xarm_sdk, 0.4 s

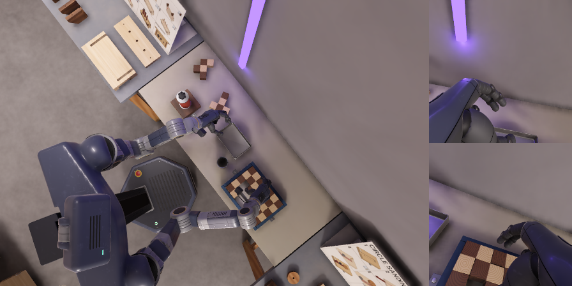R 579 -118 104, -4 27 -96, 99 16 0, 73, tips 15 3 124, 24 90 126, 6 91 125, -10 40 61, -21 40 56. L 533 172 227, 45 -53 -72, -75 -66 1, 46, tips 15 -16 124, 24 -77 126, 6 -77 125, -10 -40 66, -21 -39 59. Base. Camera 427 15 1457, 3 9 -100, 93 -36 0
right.set_servo_cartesian([579.5, -118.5, 104.4, 179.7, -16.0, 99.5])
right.set_gripper_position(650)
right.move_thumb(14.5, 2.5, 124.4)
right.move_index(23.8, 90.3, 125.6)
right.move_middle(6.0, 91.5, 125.2)
right.move_ring(-10.2, 40.2, 60.6)
right.move_little(-21.4, 39.7, 55.6)
left.set_servo_cartesian([533.1, 172.3, 227.4, 179.5, -43.9, -48.6])
left.set_gripper_position(405)
left.move_thumb(15.0, -16.5, 124.4)
left.move_index(24.1, -77.0, 125.8)
left.move_middle(6.0, -77.3, 125.4)
left.move_ring(-9.7, -40.2, 65.6)
left.move_little(-21.3, -39.4, 59.3)
base.move(0.0, 0.0, 0.0)

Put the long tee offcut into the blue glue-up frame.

right.set_servo_cartesian([529.1, -200.8, 119.7, 180.0, -26.3, 74.6])
right.set_gripper_position(649)
right.move_thumb(14.5, 2.7, 124.4)
right.move_index(23.8, 90.6, 125.6)
right.move_middle(5.6, 91.3, 125.2)
right.move_ring(-10.2, 40.7, 64.8)
right.move_little(-21.6, 39.6, 58.0)
left.set_servo_cartesian([535.4, 228.4, 178.5, 180.0, -27.3, -47.5])
left.set_gripper_position(408)
left.move_thumb(15.2, -16.7, 124.4)
left.move_index(24.0, -77.2, 125.8)
left.move_middle(6.0, -77.4, 125.3)
left.move_ring(-9.7, -40.2, 65.2)
left.move_little(-20.8, -39.5, 58.5)
base.move(-0.1, -0.1, 0.0)
